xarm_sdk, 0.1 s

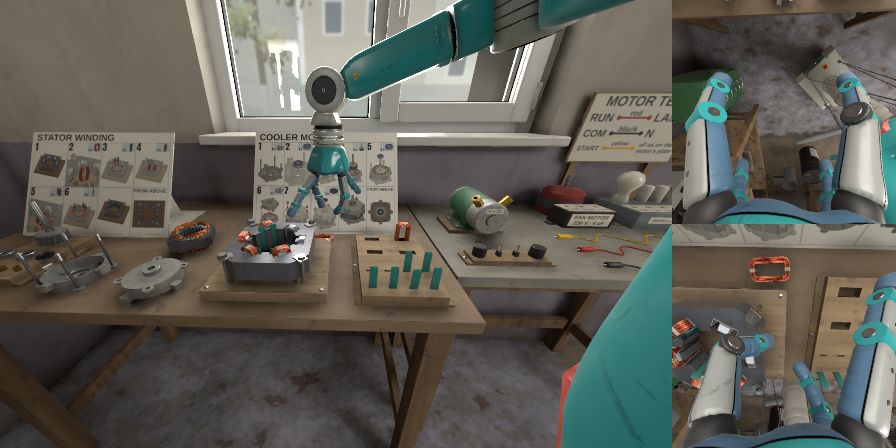R 496 -348 111, 0 1 -100, -100 -6 -1, 33, tips 0 -23 123, 97 0 108, 0 24 123, -96 0 108. L 464 168 419, 0 0 -100, 0 -100 0, 126, tips 0 73 123, 73 0 123, 0 -73 123, -73 0 123. Head -41 26. Camera 146 -60 292, 67 -59 -44, -66 -75 0
right.set_servo_cartesian([496.4, -348.4, 111.4, -179.7, 0.3, -86.4])
right.set_gripper_position(225)
right.move_thumb(0.0, -23.3, 123.1)
right.move_index(96.9, 0.0, 107.9)
right.move_middle(0.0, 23.5, 123.3)
right.move_ring(-96.2, 0.0, 108.2)
left.set_servo_cartesian([464.0, 168.3, 419.0, 180.0, 0.1, 0.0])
left.set_gripper_position(850)
left.move_thumb(0.0, 72.7, 123.1)
left.move_index(72.8, 0.0, 123.1)
left.move_middle(0.0, -72.8, 123.1)
left.move_ring(-72.8, 0.0, 123.1)
head.move(-41.3, 26.3)

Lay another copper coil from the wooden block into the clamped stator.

right.set_servo_cartesian([466.3, -407.7, 109.3, -179.7, 0.3, -102.0])
right.set_gripper_position(223)
right.move_thumb(0.0, -23.3, 122.6)
right.move_index(97.8, 0.0, 107.6)
right.move_middle(0.0, 23.2, 122.7)
right.move_ring(-96.3, 0.0, 108.1)
left.set_servo_cartesian([464.0, 168.1, 419.2, 180.0, 0.1, 0.1])
